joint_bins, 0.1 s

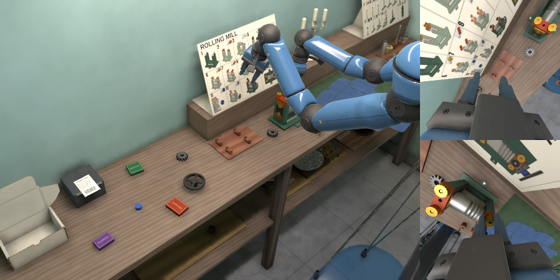R joints -9 49 51 0 -100 -38, 687 -117 153, 0 0 -100, 73 -68 0, 19. L joints -4 43 90 0 -111 -69, 696 176 317, 39 -2 -92, -88 -30 -36, 44. Torso joints 757. Base. Camera -272 1177 1224, 57 -48 -67, -64 -77 1

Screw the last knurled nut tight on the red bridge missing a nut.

128 128 129 128 127 169 0 128 128 128 128 128 128 119 128 128 128 128
